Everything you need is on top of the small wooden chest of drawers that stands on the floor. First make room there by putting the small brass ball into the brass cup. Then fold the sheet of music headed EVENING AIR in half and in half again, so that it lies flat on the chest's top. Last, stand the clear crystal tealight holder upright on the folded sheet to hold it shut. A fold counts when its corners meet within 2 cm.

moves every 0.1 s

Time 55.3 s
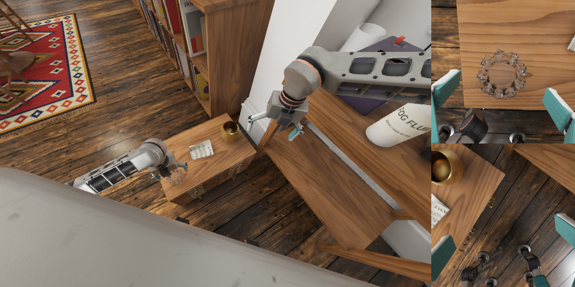C562 R554617323500600500596500473144e620529275 L449676300500600500594500533125e379608253

L499540499
L500529499
L500516500
hold
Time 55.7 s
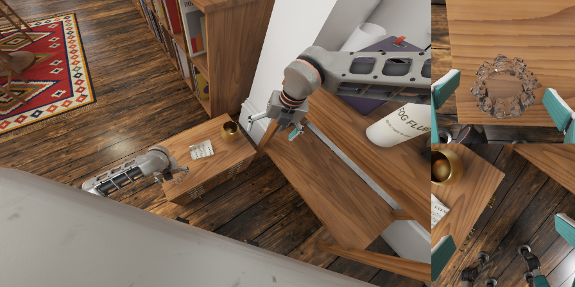C562 R554617323500600500596500473144e620529275 L448689299500600500594500533125e381610251

hold
L500500500
hold
L500500500500500500460
L500500500500500500460
L500500500500500500460
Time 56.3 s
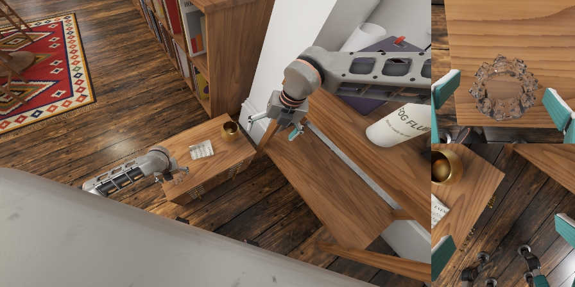C562 R555617323500600500596500473144e620529275 L449690299500600500594500533124e381610250

hold
L500500500500500500472
hold
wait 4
L500488500
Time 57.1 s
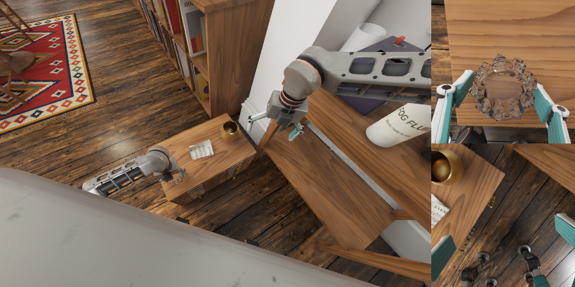C562 R554617323500600500596500473144e620529275 L449690299500600500594500533090e381610250

L500475500
L503458503
L507450507
L516451518
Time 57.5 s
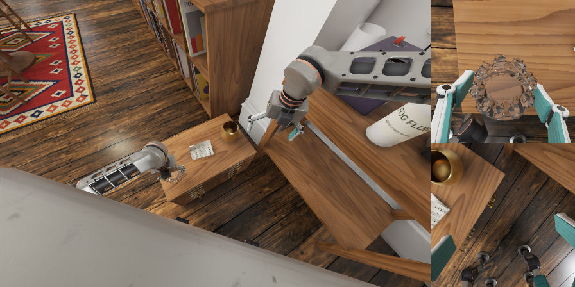C562 R555617323500600500596500473144e620529275 L449679300500600501594499533090e380608252

L525459530
L534474540
L540486545
L541495547
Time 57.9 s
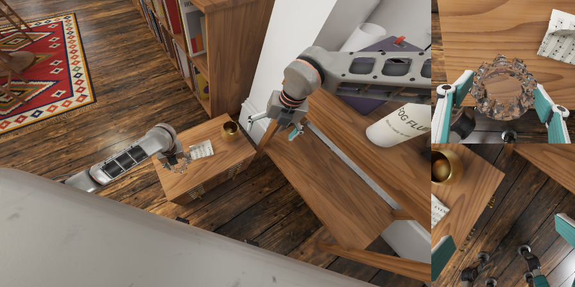C562 R554617323500600500596500473144e620529275 L459668312500600500594500533090e390611264

L542497547
L540498546
L538498543
L531499535
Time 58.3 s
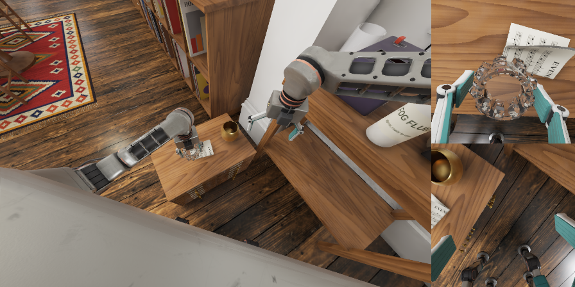C562 R555617323500600500596500473144e620529275 L472667326499600499594501533090e407613277

L523499527
L513499516
hold
L502499502
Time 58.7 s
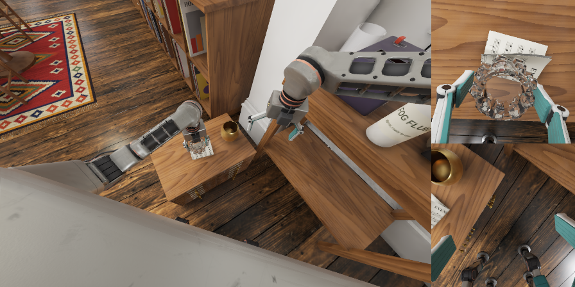C562 R554617323500600500596500473144e620529275 L479667335500600500594500533090e414612282

hold
hold
L499508502
L498516504
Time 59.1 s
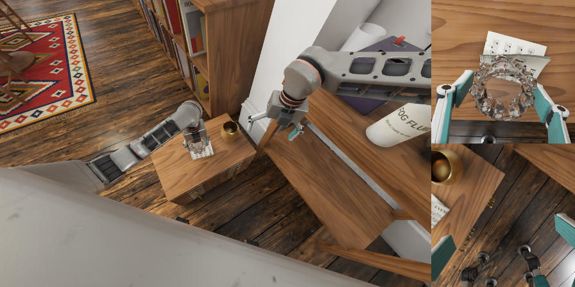C562 R555617323500600500596500473144e620529275 L479669335500600500594500533090e414612282

L498523506
L498524508
L497523509
L497523510
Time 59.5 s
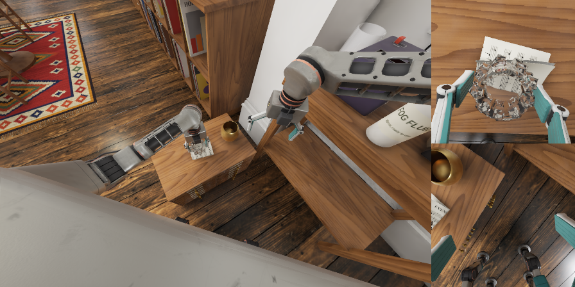C562 R554617323500600500596500473144e620529275 L479677338500600500594500533090e415612282

L497523509
L497523508
L498522507
L498521505
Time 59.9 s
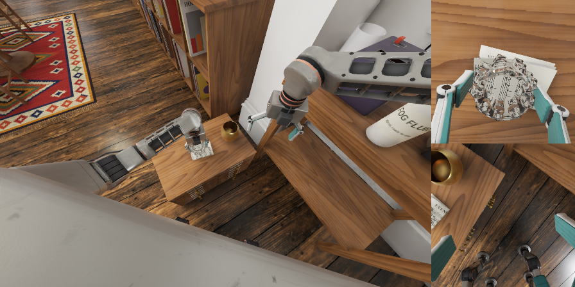C562 R554617323500600500596500473144e620529275 L478685341500600500594500533090e417612283

L499517504
L499513502
hold
L500503500
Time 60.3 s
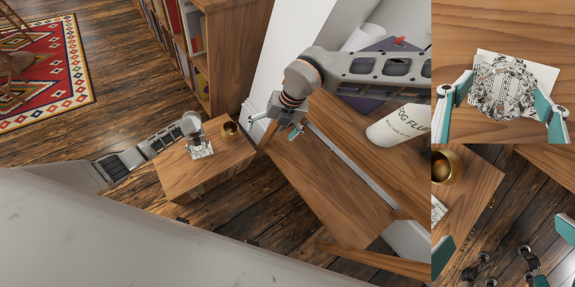C562 R554617323500600500596500473144e620529275 L477689342500600500594500533090e418612283

hold
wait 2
L500501500500500500525
hold
hold
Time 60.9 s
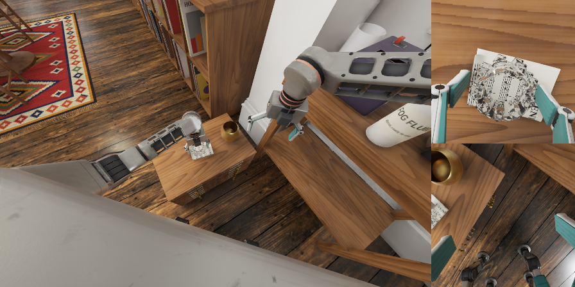C562 R554617323500600500596500473144e620529275 L477690342500600500594500533101e418612283

hold
hold
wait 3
L500493500
L500480500
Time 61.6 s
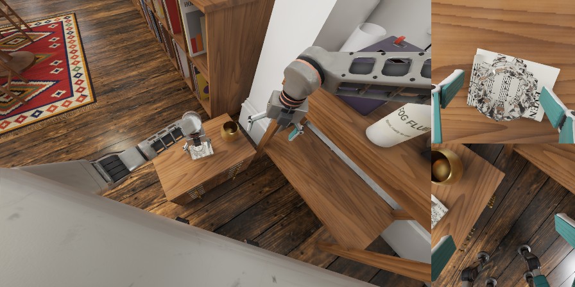C562 R554617323500600500596500473144e620529275 L477689341500600500594500533115e418612283

L500463500
L500449498
L501441491
L501439481
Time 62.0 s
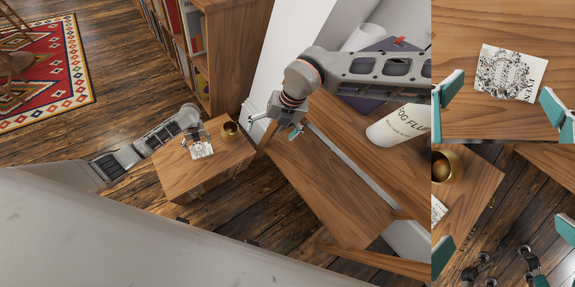C562 R555617323500600500596500473144e620529275 L478674341500600501594499533115e415612283

L501443471
L502448463e487497500
L503457464e484493507
L502466469e481486516
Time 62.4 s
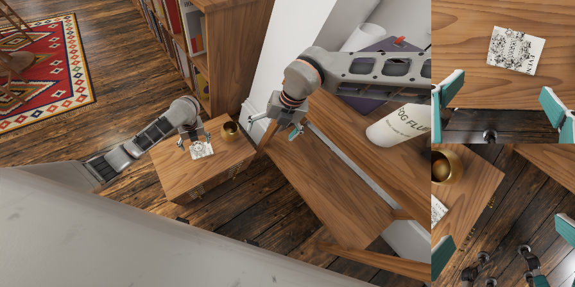C562 R555617323500600500596500473144e620529275 L478657331501600501594499533115e411611282

L501478478e483485518
L500488487
hold
hold
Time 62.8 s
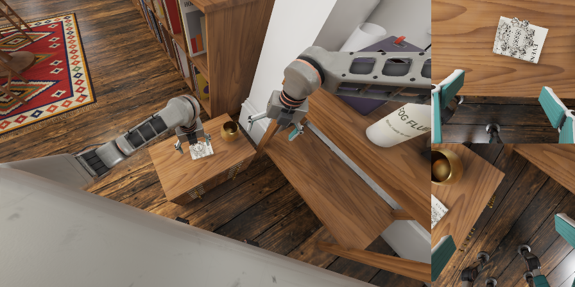C562 R554617322500600500596500473144e620529275 L478650324500600501594500533115e406607287

hold
hold
hold
hold
